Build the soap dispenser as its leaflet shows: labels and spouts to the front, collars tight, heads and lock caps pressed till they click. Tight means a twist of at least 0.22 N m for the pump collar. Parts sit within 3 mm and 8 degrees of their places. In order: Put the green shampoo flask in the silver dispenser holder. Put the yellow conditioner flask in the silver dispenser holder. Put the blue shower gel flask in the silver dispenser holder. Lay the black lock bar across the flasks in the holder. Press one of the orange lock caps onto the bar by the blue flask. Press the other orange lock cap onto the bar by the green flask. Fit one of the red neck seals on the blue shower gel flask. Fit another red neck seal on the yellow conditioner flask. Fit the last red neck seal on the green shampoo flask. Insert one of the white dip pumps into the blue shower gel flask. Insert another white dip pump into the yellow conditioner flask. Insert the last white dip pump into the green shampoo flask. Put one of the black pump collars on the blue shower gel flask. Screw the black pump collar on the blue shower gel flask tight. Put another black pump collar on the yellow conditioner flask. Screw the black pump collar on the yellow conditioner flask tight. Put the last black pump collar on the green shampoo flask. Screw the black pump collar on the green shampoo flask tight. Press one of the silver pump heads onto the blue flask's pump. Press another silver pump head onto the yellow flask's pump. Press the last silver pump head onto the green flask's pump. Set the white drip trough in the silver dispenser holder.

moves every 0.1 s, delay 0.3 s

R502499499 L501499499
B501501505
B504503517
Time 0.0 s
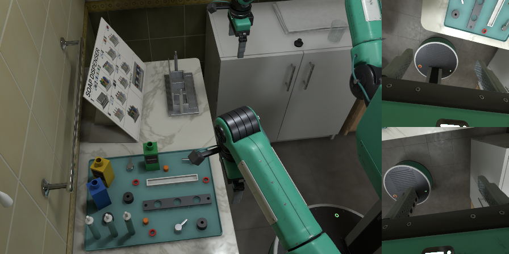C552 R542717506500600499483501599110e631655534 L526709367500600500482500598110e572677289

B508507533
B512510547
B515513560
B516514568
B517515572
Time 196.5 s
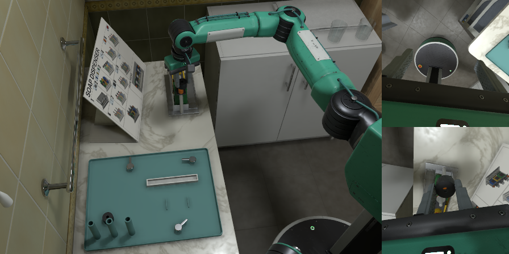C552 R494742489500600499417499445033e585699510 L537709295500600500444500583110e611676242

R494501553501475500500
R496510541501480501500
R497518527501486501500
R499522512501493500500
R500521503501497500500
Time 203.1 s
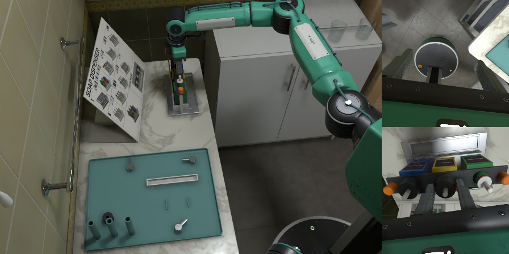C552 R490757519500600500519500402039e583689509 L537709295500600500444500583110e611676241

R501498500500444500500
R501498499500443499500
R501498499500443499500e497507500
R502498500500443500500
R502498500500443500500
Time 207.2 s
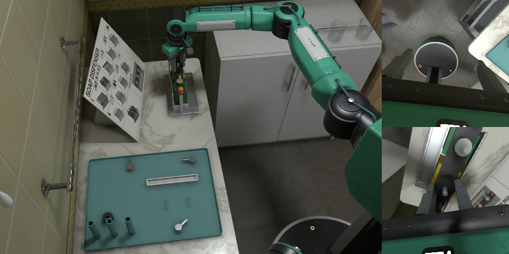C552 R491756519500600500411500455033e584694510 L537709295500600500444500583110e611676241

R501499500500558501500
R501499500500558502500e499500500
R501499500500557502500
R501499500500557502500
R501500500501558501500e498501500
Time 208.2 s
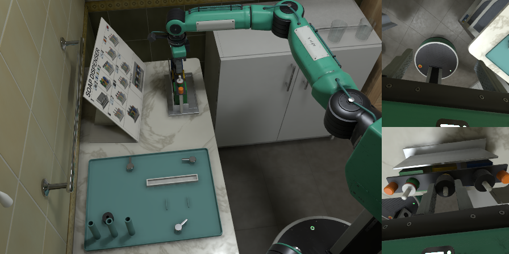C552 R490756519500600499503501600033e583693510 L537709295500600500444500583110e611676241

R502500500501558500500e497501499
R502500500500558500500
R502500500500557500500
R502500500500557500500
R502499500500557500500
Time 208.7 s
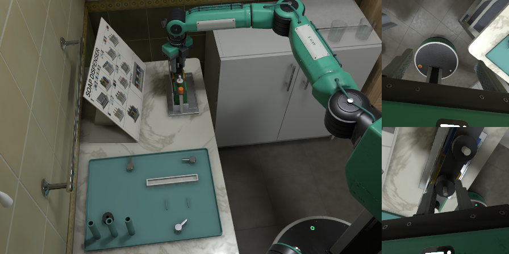C552 R490757519500600500588500547033e583692510 L537709295500600500443500582110e611676241

R502499500500557500500e497500499
R502500500500558501500
R502500500500558501500
R502500500500558501500
R501500500500557501500
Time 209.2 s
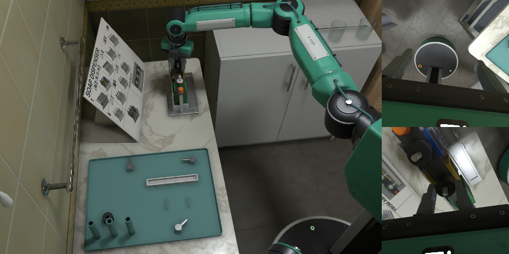C552 R490757519500600500586500449033e583690509 L537709295500600500444500583110e611676242

R501500500500539500500
R501500500500517500500
hold
hold
R502499500500499501514
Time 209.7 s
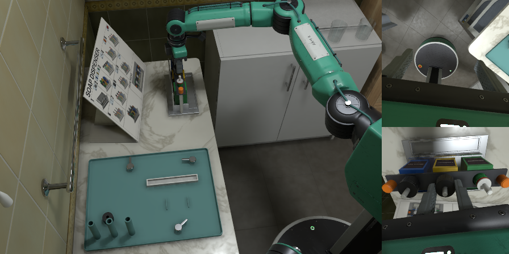C552 R490757519500600500517500401033e582689509 L537709295500600500443500583110e611676242

R502499500500499501506
R501499499500498500500
R501498499501483500500e497505500
R501498499501462500500
R502498500500449500500
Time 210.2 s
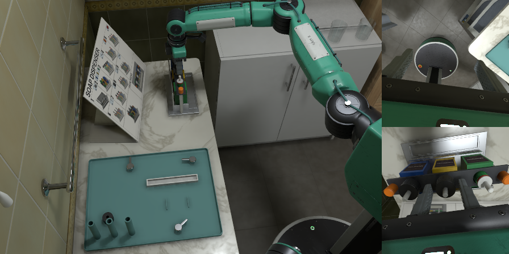C552 R491757519500600500516500401039e583689509 L537709295500600500444500583110e611676242

R502499500500446499500
R501499500500446499500
R501499500500447500500e498505500
R501499500500447500500
R502499500500446500500
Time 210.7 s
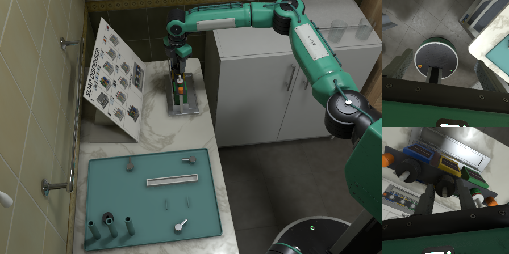C552 R491757519500600500579500439039e583690509 L537709295500600500444500583110e611676241

R502498499500446499500
R502498499501447499500e498506500
R501498499501446500500
R501499500500446500500
R502499501500447499500
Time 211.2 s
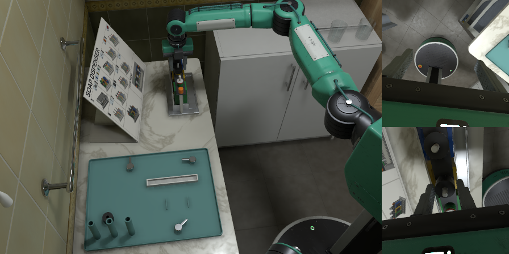C552 R491757519500600500595500530039e583692510 L537709295500600500443500583110e611676241

R501499500500446499500
R501499499500446500500
R501499499500446500500e498505500
R502498500501446500500
R501498500501447499500
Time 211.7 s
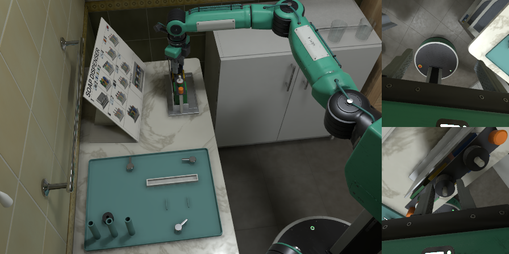C552 R490757519500600500529500596039e583692510 L537709295500600500444500583110e611676241

R502498500501446499500
R501499499500446499500
R501499499500446500500e498505500
R501499500500447500500
R502498500500446500500
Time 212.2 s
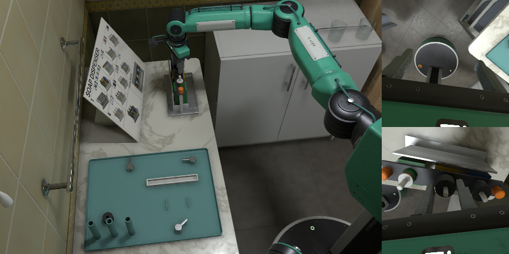C552 R491757519500600501437500578039e583693510 L537709295500600500444500583110e611676241

R502499500501446499500
R501498499501446500500
R501498499500446500500e498505500
R502498500500446499500
R501499500500446499500
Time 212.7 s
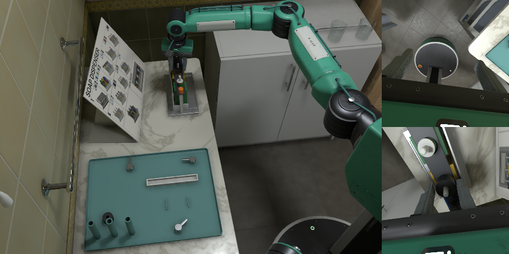C552 R491757519500600500400500493039e583694510 L537709295500600500444500583110e611676241

R501499500500446500500
R501498499500448500500
R502498500500464500500e498502499
R502499500500484500500
hold
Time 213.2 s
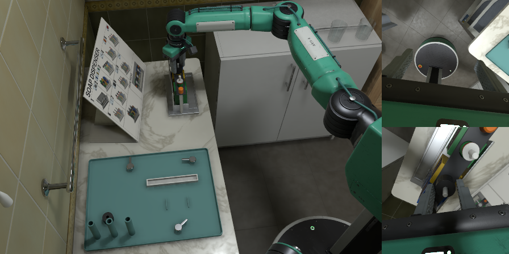C552 R490757519500600500450500413039e583694510 L537709295500600500444500583110e611676241

R501498499500500500483
hold
hold
hold
R501499500500502500500
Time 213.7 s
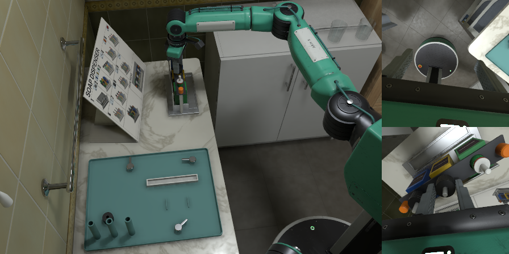C552 R491757519500600500471500404033e583695510 L537708295500600500443500583110e611677242

R501499500500519501500
R501499500500540501500
R501499500500554501500e498502500
R501499500500557501500
R501499500500557501500
R502499499500557501500
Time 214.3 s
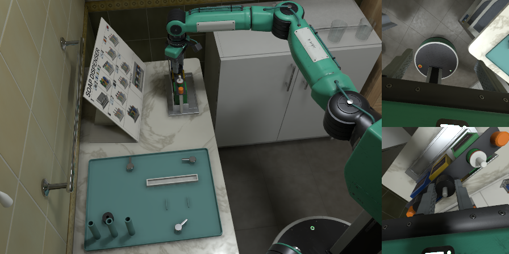C552 R491757519500600500438500422033e583695510 L537709295500600500443500583110e611677242

R501499499500558501500
R501499500500558501500
R501499500500557501500e498500499
R501499500500557502500
R501499500501558502500
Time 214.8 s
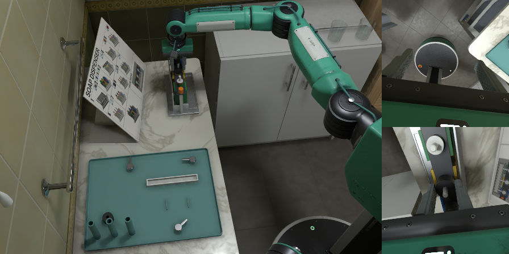C552 R491757519501600500401501514033e583693510 L537709295500600500444500583110e611676241

R501499500501558501500e498501500
R501499500501558501500
R501499501501557501500
R502499501501558501500
R502499501501557501500
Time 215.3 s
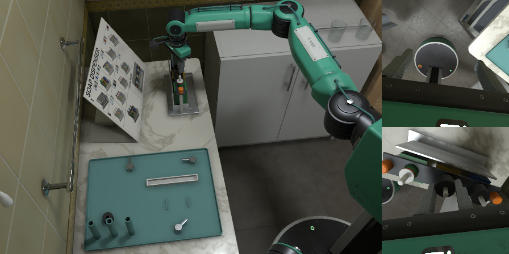C552 R491757519501600500461501592033e583693510 L537708295500600500444500583110e611676241

R502499500501558501500
R502499500501558501500e498499499
R502499500501558500500
R502499501500557500500
R502499501500558500500e497499499
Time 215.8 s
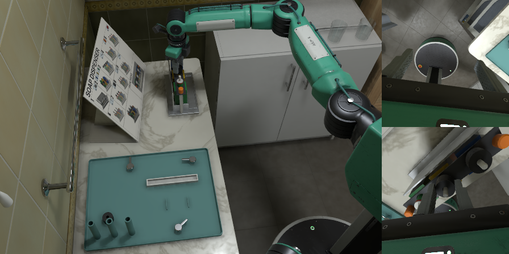C552 R490757519500600499560501580033e583692510 L537709295500600500443500582110e611676241

R502499500500558500500
R502499500500558500500
R502499499500557500500
R502499499500557500500e497499499
R502499499500556500500
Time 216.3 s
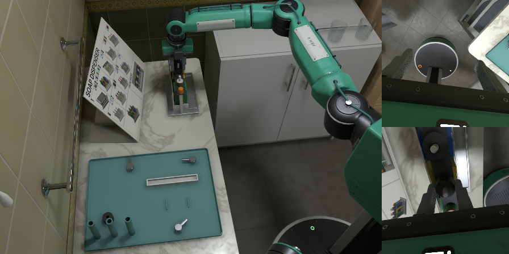C552 R490757519500600500599500489033e583691509 L537709295500600500444500583110e611677242

R501499500500540500500
R501499500500517500500
hold
hold
R502499499500523501500
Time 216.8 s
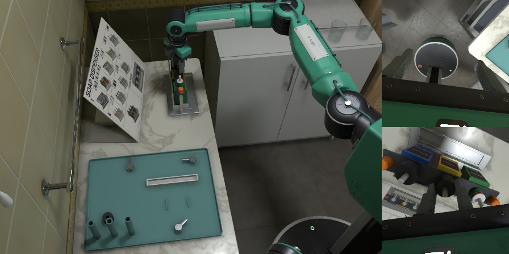C552 R490757519500600500556500417033e583690509 L537709295500600500444500583110e611677242

R502499499500542501500e498501500
R501499500500534500500
R501499500500514500500
hold
hold
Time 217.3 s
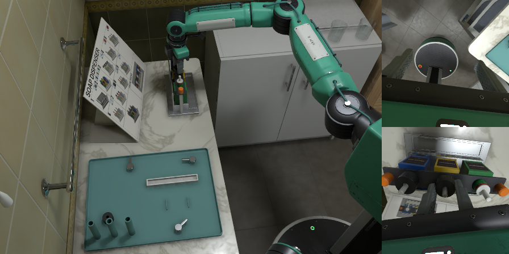C552 R491757519500600500523500403033e583690509 L537709295500600500444500583110e611676242

R501499500500500500514
R501499500500500500506
hold
hold
R502499499500496501500
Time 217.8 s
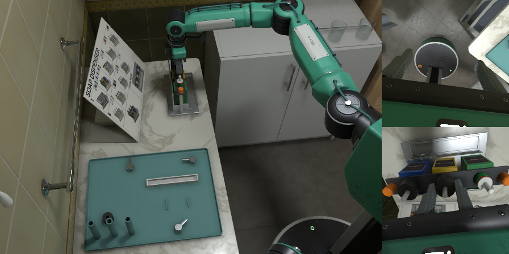C552 R490758519500600500517500402043e583690509 L537709295500600500443500583110e611677242

R502499499500478500500
R502498500500459500500
R501498500500448500500
R501498500500446500500
R501499500501446500500e498505500
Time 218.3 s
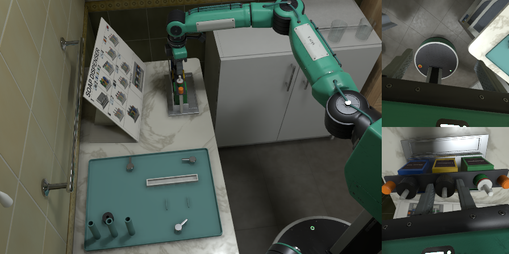C552 R491758519500600500537500407039e583690509 L537709295500600500444500583110e611677242

R501499500501446500500
R502499500500446499500
R502498500500447499500
R501498499500446499500
R501498499500446500500e497505500
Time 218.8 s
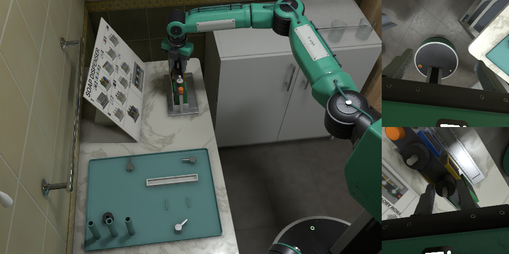C552 R490758519500600500598500478039e583691509 L537709295500600500443500583110e611677242

R501499500500446500500
R502499500500450500500
R502499500501468500500
R502498499501487500500
R501498499500498500500
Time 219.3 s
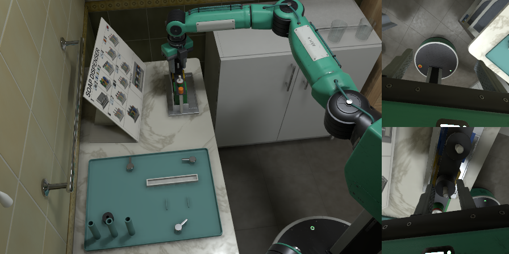C552 R490758519500600500574500568039e583692510 L537709295500600500444500583110e611676242

R501499500500500500483
hold
hold
hold
R502499500500504500500
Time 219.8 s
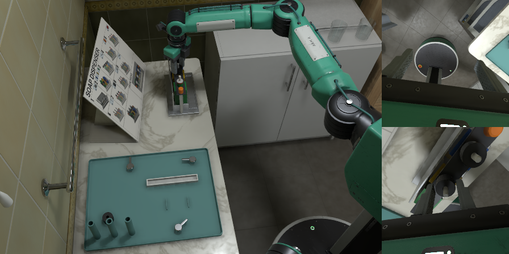C552 R490758519500600500559500581034e583692510 L537709295500600500443500583110e611676242

R502499500500522500500
R502499500500541500500e497501499
R501499500500550500500
R501499500500552501500
R502499500500553501500
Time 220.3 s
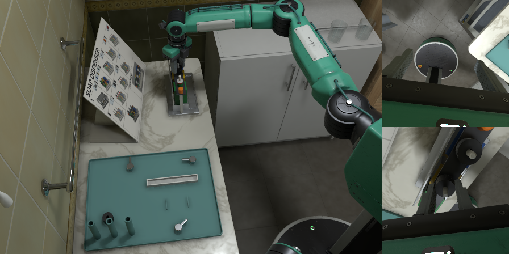C552 R490758519500600500580500560033e583692509 L537709295500600500443500582110e611677242

R502499500500554501500e498501500
R501499500500553501500
R501499500500551501500
R501499500500544501500
R501499500500535501500
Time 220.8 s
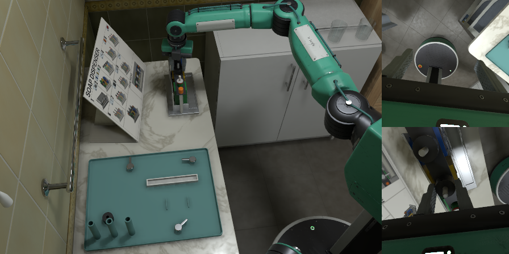C552 R491758519500600500595500470033e583691509 L537708295500600500444500583110e611676242

R501499500500526501500
R501499500501518501500
R502499500501513501500
R502499500501510501500
hold
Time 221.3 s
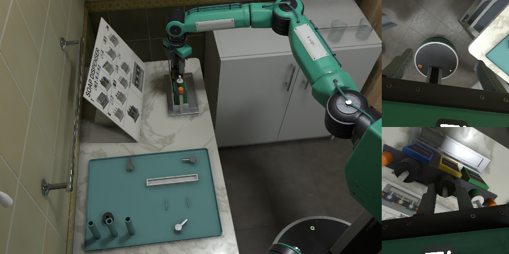C552 R490758519500600500563499423033e582690509 L537709295500600500443500583110e611676241

hold
hold
R501499500500505500500
R501499500500508500500
R501499499500507500500
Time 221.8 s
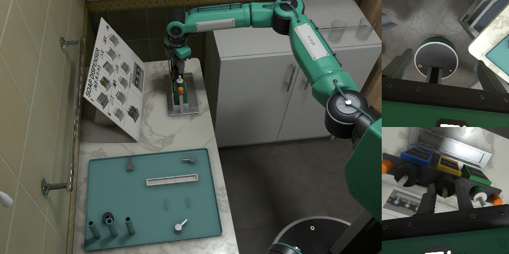C552 R490758519500600500557500418033e583689509 L537709295500600500444500583110e611676241

hold
hold
R502499499500507501500
R502499499500512501500
R502499500500512500500
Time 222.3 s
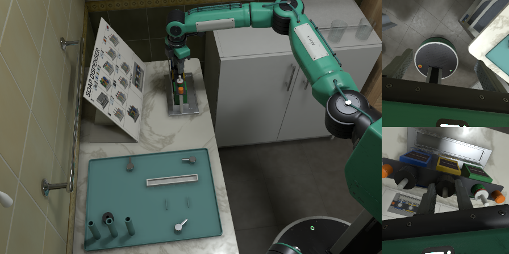C552 R490758519500600500551500414033e583689509 L537709295500600500444500583110e611676241

R502499500500509500500e497505500
R502499500500506500500
hold
hold
hold
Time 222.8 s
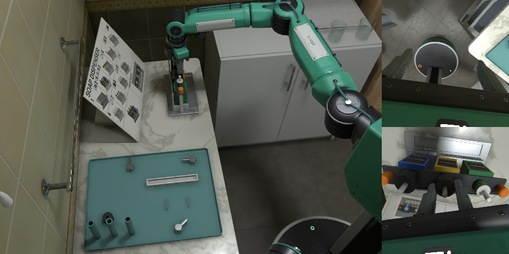C552 R490758519500600500538500408032e583690509 L537709295500600500444500583110e611676241

R502499500500502500514
R502499500500502500506
hold
hold
hold
hold
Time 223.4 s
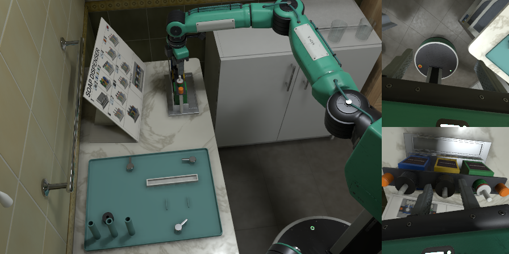C552 R491758519500600500537500407039e583690509 L537709295500600500444500583110e611676241

R502492500
R502481500
R499473493500500500504
R495472482
R490478468
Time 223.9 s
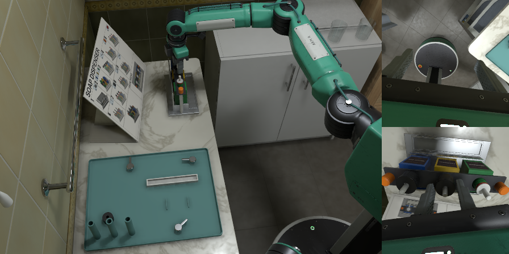C552 R491755519500600500536500407038e583690509 L537709295500600500444500583110e611676241

R485488456
R482496448
R481501445
R483503447500496500504
R483505448500490500500
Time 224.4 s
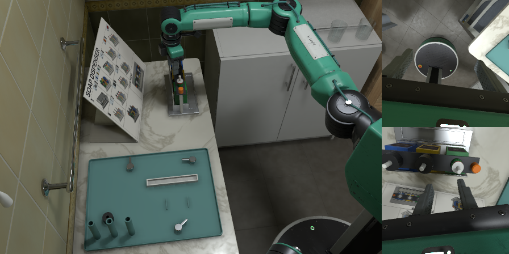C552 R484746501500600500536500407042e577690507 L537709295500600500443500582110e611676241

R484506452500483499504
R486506456501476498500
R488505462501473498500
R489505466501471499500
R490505469501471499500
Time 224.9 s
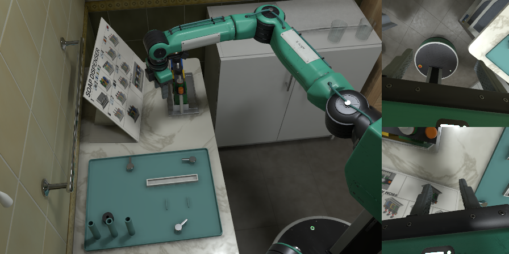C552 R475749476502600502556500417048e563694502 L537709295500600500444500583110e611676241

R490505470502471499500
R490505471502471499504
R491505472503471499500
R491505473503471499500
R491505474502472500500
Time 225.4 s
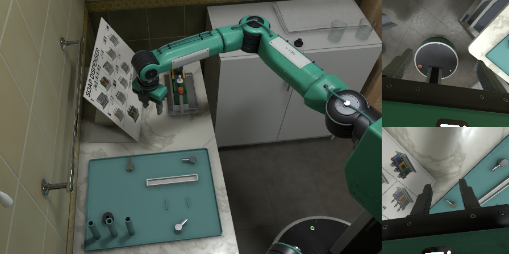C552 R468753460502600505590500457052e552699495 L537709295500600500444500583110e611676241

R491505474502472500500
R491505474502471500500
R491505475503471500500
R491505476503471501500
R491505475502471501500
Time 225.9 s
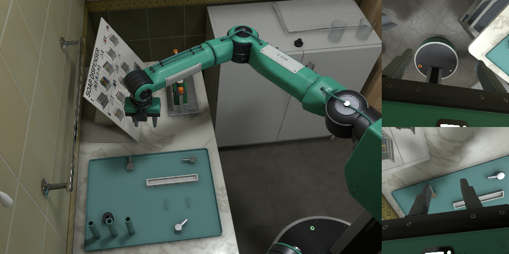C552 R463756446499599510600500508052e543704488 L537709295500600500444500583110e611676241

R491505475502471501500e487504487
R492505476502472501500
R491504475502472502500
R491505475502471502500
R491506475502471502500
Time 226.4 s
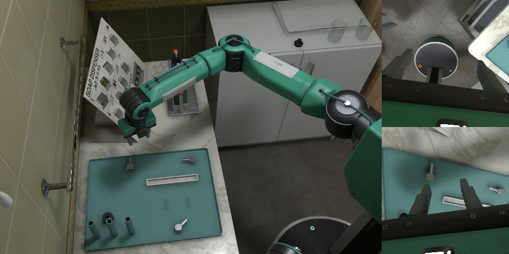C552 R457760433492599512582500557052e537706482 L537709295500600500444500583110e611676241

R491506475501472502500
R491506474501471502500
R491506474501471502500
R491506473501471502500
R490506472501471502500
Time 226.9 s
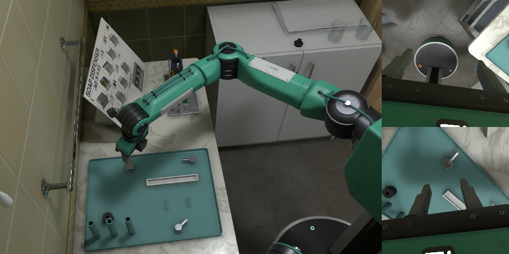C552 R452763420484598508543500590052e532709476 L537709295500600500444500583110e611676242

R490507472500471503500e489505484
R490508471500472503500e490505484
R490508471500472503500e489504483
R490509469500471502500e488506480
R489509469499471502500e488509478
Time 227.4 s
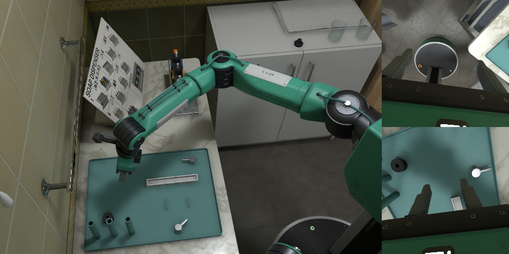C552 R446768406478597499492500600052e528712469 L537709295500600500444500583110e611676241

R488510466499471502500
R488513465499472502500
R488514468499475502500
R490513476499480502500
R494509485499488502500
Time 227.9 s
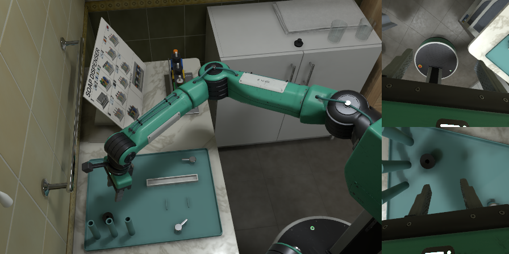C552 R439774389479597485443500582052e521716458 L537709295500600500444500583110e611676242

R498504493500495501500
hold
hold
hold
hold
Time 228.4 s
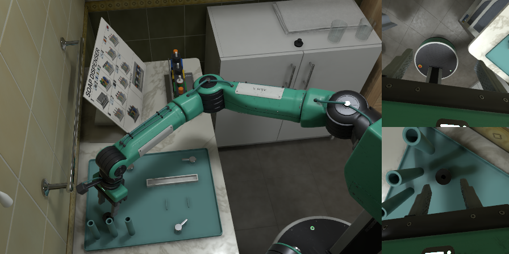C552 R435779382481596481428500570052e519719451 L537709295500600500444500583110e611676242

R501506497500499500500
R501514494
R500520493
R498521494
R498517495
R499512496
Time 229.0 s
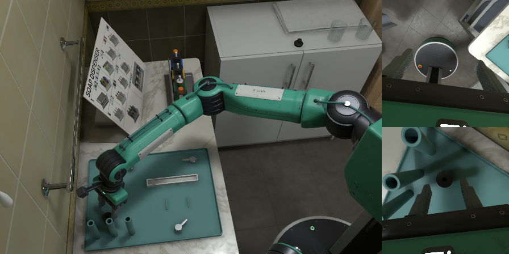C552 R435784380481596480428500569052e519722449 L537709295500600500443500583110e611676242

R500506499
hold
hold
R502498500499500500470
hold
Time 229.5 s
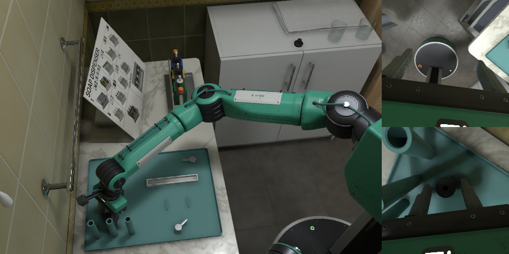C552 R434790379481596481428500569052e518724446 L537709295500600500444500583110e611676242

hold
hold
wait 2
R502488502500498500500
R505477508501496500500
R512471522501491501500e505484523
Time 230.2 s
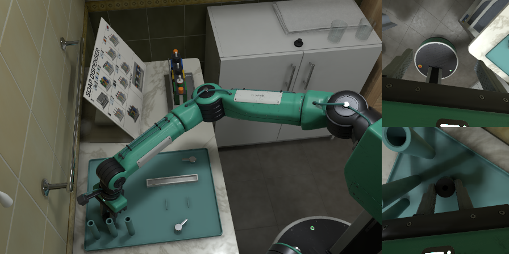C552 R434790379481596480428501569033e518724446 L537709295500600500444500583110e611676242

R519471536500486500500
R523472546500482500500
R524475549500479499500
R525477549500477499500
R525478549500476499500
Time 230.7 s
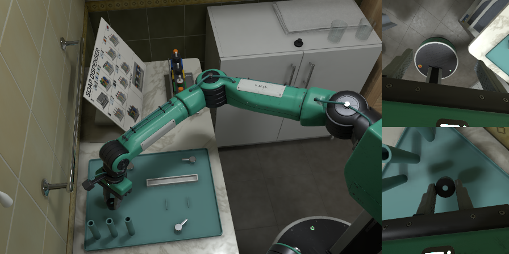C552 R440778392484596477416499554033e523717461 L537709295500600500444500583110e611676242

R526478550501475500500
R526479550501474500500
R526479551500473499500
R526480551500472499500
R526480552501471499500
